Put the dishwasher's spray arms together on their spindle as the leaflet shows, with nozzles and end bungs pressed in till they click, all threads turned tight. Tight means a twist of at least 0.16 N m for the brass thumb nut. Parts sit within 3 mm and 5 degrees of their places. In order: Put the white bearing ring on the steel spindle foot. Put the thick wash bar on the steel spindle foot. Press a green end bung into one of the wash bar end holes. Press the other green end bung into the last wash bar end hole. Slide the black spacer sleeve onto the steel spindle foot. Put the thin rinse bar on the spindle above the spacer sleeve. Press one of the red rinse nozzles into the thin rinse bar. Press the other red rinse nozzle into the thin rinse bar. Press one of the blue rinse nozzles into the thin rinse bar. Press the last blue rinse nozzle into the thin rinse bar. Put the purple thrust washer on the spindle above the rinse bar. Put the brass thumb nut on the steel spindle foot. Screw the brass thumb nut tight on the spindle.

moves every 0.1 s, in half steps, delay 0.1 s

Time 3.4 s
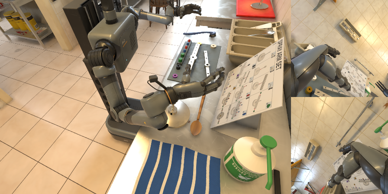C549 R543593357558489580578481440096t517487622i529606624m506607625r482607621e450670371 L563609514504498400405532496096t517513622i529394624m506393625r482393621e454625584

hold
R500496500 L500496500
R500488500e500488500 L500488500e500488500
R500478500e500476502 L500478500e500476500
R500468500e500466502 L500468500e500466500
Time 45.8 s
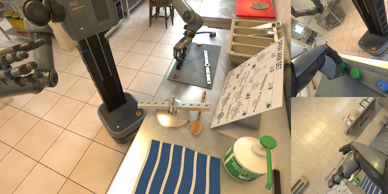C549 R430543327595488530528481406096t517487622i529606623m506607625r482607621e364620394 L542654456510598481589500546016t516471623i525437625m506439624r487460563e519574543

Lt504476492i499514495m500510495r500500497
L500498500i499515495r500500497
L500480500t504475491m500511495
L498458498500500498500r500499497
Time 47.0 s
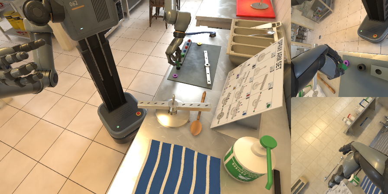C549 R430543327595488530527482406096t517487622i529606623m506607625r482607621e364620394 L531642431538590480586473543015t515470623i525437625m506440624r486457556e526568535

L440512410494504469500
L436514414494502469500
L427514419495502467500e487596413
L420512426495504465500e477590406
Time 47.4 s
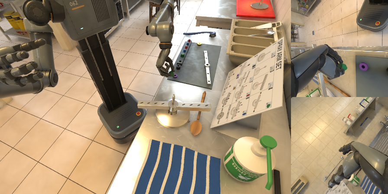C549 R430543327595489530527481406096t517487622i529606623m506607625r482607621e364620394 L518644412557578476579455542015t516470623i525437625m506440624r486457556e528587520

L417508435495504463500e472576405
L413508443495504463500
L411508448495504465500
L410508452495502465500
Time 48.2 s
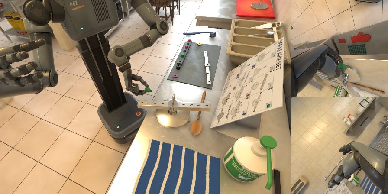C549 R430543327595489530527481406096t517487622i529606623m506607625r482607621e364620394 L482646387588536469547423544015t516470623i525437625m506440624r486457556e511612478

L422512454495502465500
L426512453495502467500
L434512452495502467500i498519492m500512494
L448512454495502467500
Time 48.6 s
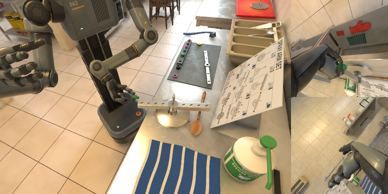C549 R430543327595489530527481406096t517487622i529606623m506607625r482607621e364620394 L466648377594510468525416548015t516470623i525437625m506440624r486457556e494615459

L475510462496502471500
L500508470497504479500
L519504481497502490500
L525502492
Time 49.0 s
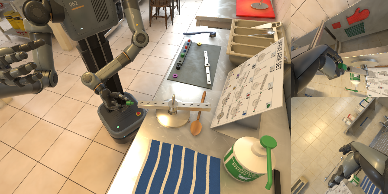C549 R430543327595488530527481406096t517487622i529606623m506607625r482607621e364620394 L461649369594491467509414550015t516471623i525438625m506440624r486457556e482612450

L518500499500502500500
hold
L500500500
hold
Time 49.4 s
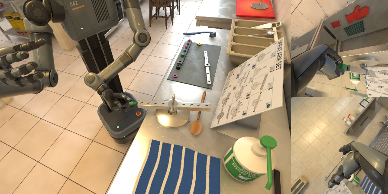C549 R430543327595489530528481406096t517487622i529606623m506607625r482607621e364620394 L464649368594489466508414550015t516471623i525438625m506440624r486457556e484612450

hold
hold
L503496508501502504500
L508494515503504508500
L512494512501502506500
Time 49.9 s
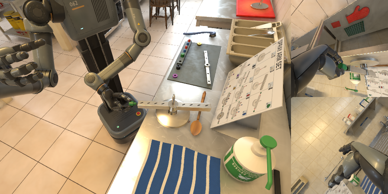C549 R430543327595488530528481406096t517487622i529606623m506607625r482607621e364620394 L464649369593491466510414550015t516471623i525438625m506440624r486457556e485612450

L514496504499500504500
L514498500
L512500498
L512500498
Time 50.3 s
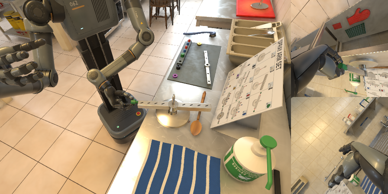C549 R430543327595488530528481406096t517487622i529606623m506607625r482607621e364620394 L467648370593495464514414549015t516471623i525438625m506440624r486457556e489612452

hold
hold
R506500501
hold
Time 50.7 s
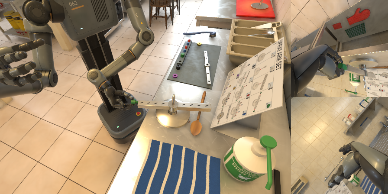C549 R430543327595488530527481406096t517487622i529606623m506607625r482607621e364620394 L467648370593495464514414549015t516470623i525438625m506440624r486457556e490612452

L504502501t507470488i498520492m500512495
L495500503
L490500503
L485500504
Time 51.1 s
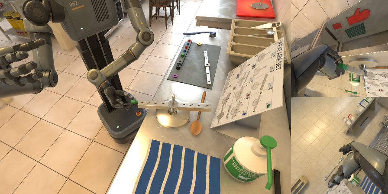C549 R430543327595488530527481406096t517487622i529606623m506607625r482607621e364620394 L467648370593494465513414549015t517471623i525438625m506440624r486457556e489612452

R498500500 L488500502
hold
hold
hold
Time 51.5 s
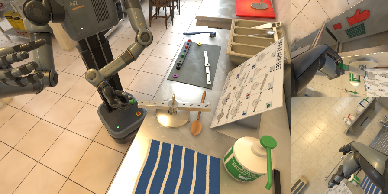C549 R430543327595488530528481406096t517487622i529606623m506607625r482607621e364620394 L464648371593494465513414549015t517471623i525438625m506440624r486457556e488613452

hold
hold
hold
hold
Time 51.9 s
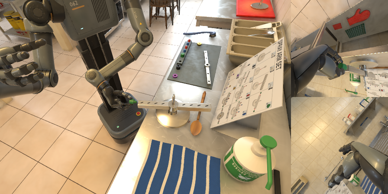C549 R431543327595489530528481406096t517487622i529606623m506607625r482607621e364620394 L465648371593494465514414549015t517471623i525438625m506440624r486457556e488613452

L505498509500506498500
L508496517499510496500
L512498514498508498500
L513498506
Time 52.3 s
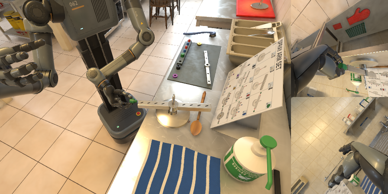C549 R430543327595488530527481406096t517487622i529606623m506607625r482607621e364620394 L465648372592493461514414549015t517471623i525438625m506440624r486457556e490613454

L514498500
L513498496
hold
L508500497
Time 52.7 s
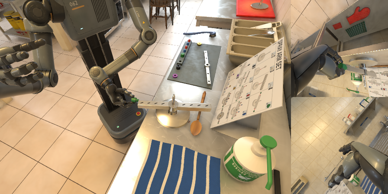C549 R430543327595488530527481406096t517487622i529606623m506607625r482607621e364620394 L467648373591493459515414549015t517471623i525438625m506440624r486457556e493612455

hold
L510500499
hold
L512500498496500499500
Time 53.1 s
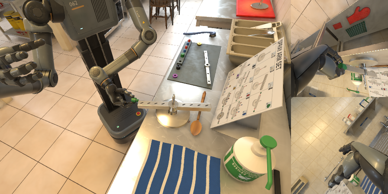C549 R430543327595488530527481406096t517487622i529606623m506607625r482607621e364620394 L467648373591493459515414549015t517471623i525438625m506440624r486457556e493612455

R504500501 L517502496490500503500
L521502495487498504500t505470488m500510495
L525500496488498502500
L527500496488498500500
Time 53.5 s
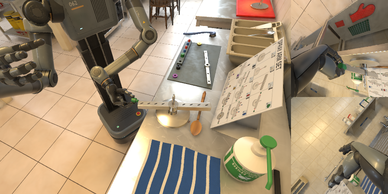C549 R430543327595488530527481406096t517487622i529606623m506607625r482607621e364620394 L468648372591492459518418555015t517471623i525438625m506441624r486457556e494612456

L527500494
L529502494504496499500t504469487i499517494m500512494
L531500496517496494500
L533500497524496491500e508488489
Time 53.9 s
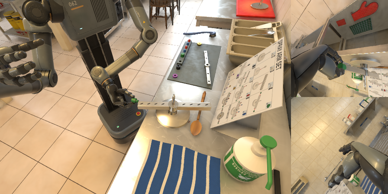C549 R429543327595488530527481406096t517487622i529606623m506607625r482607621e364620394 L468648372591492459518419555015t516471623i525438624m506440623r486457556e495612456

L533500495525496492500
L533500495523496493500
L527500494515496496500
L504500499500500500500
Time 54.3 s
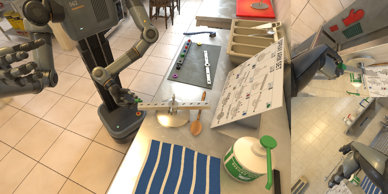C549 R431543327595489530528481406096t517487622i529606623m506607625r482607621e364620394 L473648372591494459513410541015t514470623i525437625m506439624r486457556e496610454

R494498501 L494498499488500502500
R490498501 L492498501485500504500
L496500499488500502500
hold
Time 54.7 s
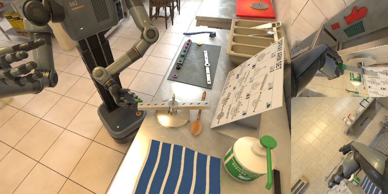C549 R430543327595488530528481406096t517487622i529606623m506607625r482607621e364620394 L472647372591493459514413547015t514470623i525437625m506439624r486457556e496611455

L502502500498500502500
R502500500 L502500502
hold
L500500500498500500500
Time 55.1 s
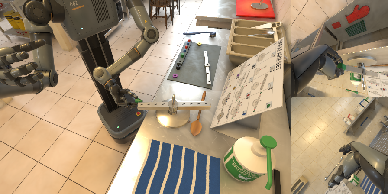C549 R430543327595489530528481406096t517487622i529606623m506607625r482607621e364620394 L472648372591493459515414549015t514470623i525437625m506439624r486457556e496611455

L498500500492500503500
L498500500485500504500
L498500502483500504500
L498500502488500502500
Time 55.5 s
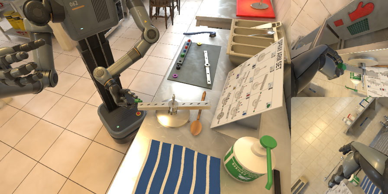C549 R430543327595489530527481406096t517487622i529606623m506607625r482607621e364620394 L472648371591491460517418555015t514470623i525437625m506439624r486457556e496611456

L500500500502500500500
L502500500517500496500
L504498499523500493500
L504498499525500492500
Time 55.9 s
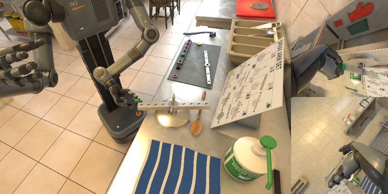C549 R430543327595488530527481406096t517487622i529606623m506607625r482607621e364620394 L472648372591492460516416552015t514470623i525437625m506439624r486457556e496611456

L504500501521500493500
L502500500514500498500
L502498500500500502500
L500498500487500504500
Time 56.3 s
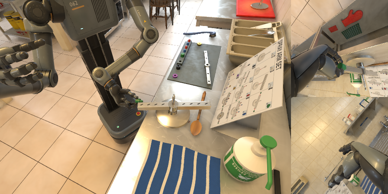C549 R430543327595488530527481406096t517487622i529606623m506607625r482607621e364620394 L473648371591494459513409540015t514470623i525437625m506439624r486457556e495611454

L500500500485500504500
L500500500488500502500
hold
hold
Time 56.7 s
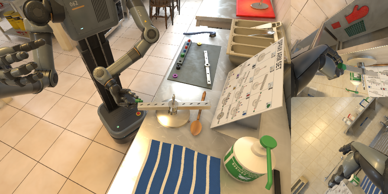C549 R430543327595488530528481406096t517487622i529606623m506607625r482607621e364620394 L473648371591492459515414549015t514470623i525437625m506439624r486457556e496611455

hold
L493500503
L487500504
L483500506
L485500504
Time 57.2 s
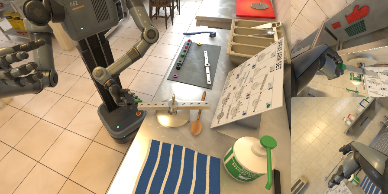C549 R430543327595489530528481406096t517487622i529606623m506607625r482607621e364620394 L471648372591492459515414549015t514470623i525437625m506439624r486457556e496611455

L492500503
hold
hold
L500500500
hold
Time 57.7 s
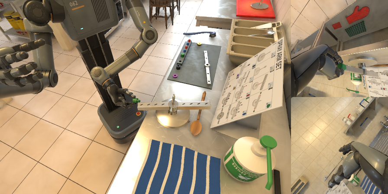C549 R430543327595488530527481406096t517487622i529606623m506607625r482607621e364620394 L469648372591492459515414549015t514470623i525437625m506439624r486457556e494612455

hold
Lt503485495i499509497m500507497
Lt501500500i500501500m500501500
Lt500501500i500499500m500499500
Lt500501500i500498500m500498500
Lt500501500i500498500m500498500
Lt500502500i500498500m500497500
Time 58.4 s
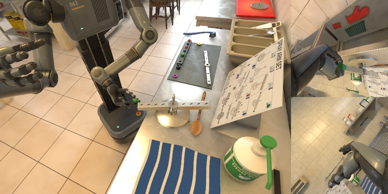C549 R430543327595489530527481406096t517487622i529606623m506607625r482607621e364620394 L469648372591492459515414549019t514472623i525436625m506438624r486457556e494612455

Lt501507500i501492500m500491500r500501504
Lt502506500i501493499r500501505
Li500496499r500501505
Lr500501506
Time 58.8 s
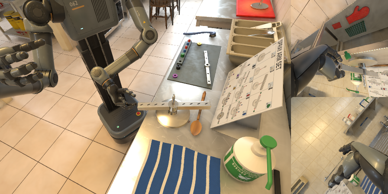C549 R430543327595488530527481406096t517487622i529606623m506607625r482607621e364620394 L469648372591492459515414549032t515478623i526428625m506430624r487458559e494612455

Lt501494500i500504500m500504500r500501506
Lt501495500
Lm500504500
Lt500497500i500504500m500504500
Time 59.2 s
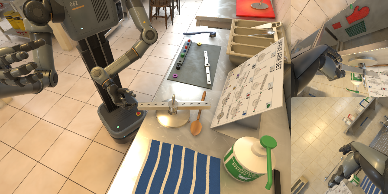C549 R430543327595488530527481406096t517487622i529606623m506607625r482607621e364620394 L469648372591492459515414549027t517475623i526431624m506431624r487460566e494612455

Li500504500m500504500
Lt500497500i500504500m500504500
Li500504500m500504500
Lt500497500i500504500m500504500
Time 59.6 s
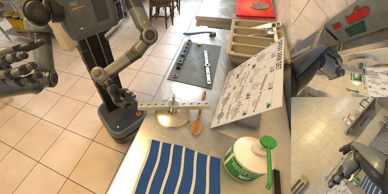C549 R430543327595488530528481406096t517487622i529606623m506607625r482607621e364620394 L469648372591492459515414549020t517472623i525435624m506436624r487460567e494612455

Li500504500m500504500
Lt500497500i500504500m500505500
Lt500497500i500504500m500505500
Lt500497500i500504500m500505500
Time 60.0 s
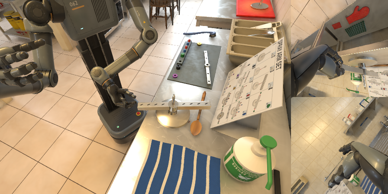C549 R430543327595488530528481406096t517487622i529606623m506607625r482607621e364620394 L469648372591492459515414549012t517469623i525440624m506441624r487460567e494612455

Lt500497500i500504500m500505500
Lt500497500i500505500m500505500
Lt500497500i500505500m500503500
Lt500497500
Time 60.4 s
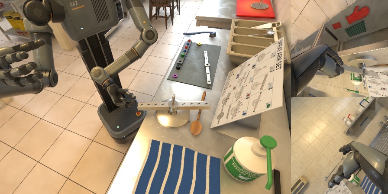C549 R430543327595488530527481406096t517487622i529606623m506607625r482607621e364620394 L469648372591492459515414549003t517465623i524445625m506447625r487460567e494612455

Lt500496500
Li500501500
Lt500496500
Lt500496500
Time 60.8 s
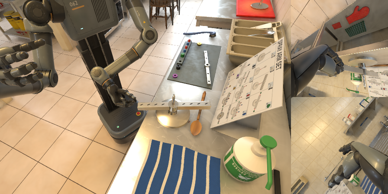C549 R430543327595488530527481406096t517487622i529606623m506607625r482607621e364620394 L469648372591492459515414549000t517462623i524448625m506449625r487460567e494612455

Lt500497499i500503499m500502499
Lt501487495i499509497m500507497r500500498 B496500500
Lt502483493i499510496m500508496r500500497 B485500500
Lt501492497i500506498m500503498r500500497 B471500501
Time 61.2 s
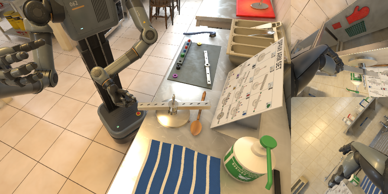C549 R430543327595489530527482406096t517487622i529606623m506607625r482607621e364620394 L469648372591493459515414548000t517459623i524448625m506450624r487460566e494612455

Lt501499500i500502499m500499500r500500497 B457500501
Li500501499r500500497 B448500501
Lt500499499r500500497 B445500501
Lr500499498 B447500501
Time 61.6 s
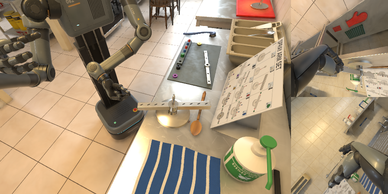C549 R420543341595488530528481406096t517487622i529606623m506607625r482607621e354620408 L459648386591492459515414549000t517460623i524448625m506450624r487460562e484612469

B454500501
Lr500499500 B465500501
Lr500500501 B480500501
hold
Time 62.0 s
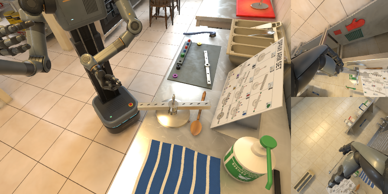C549 R408543358595488530527481406096t517487622i529606623m506607625r482607621e342620425 L447647404591492459514414549000t517460623i524448624m506450624r487459560e472612486

Lt501497500i500503500
hold
Li500503499
hold
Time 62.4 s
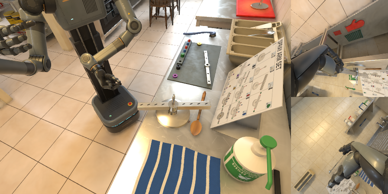C549 R409544358595489530528482406096t517487622i529606623m506607625r482607621e342620426 L447648404591493460515414548000t517460623i524448625m506450624r487459561e472612487

hold
hold
hold
hold
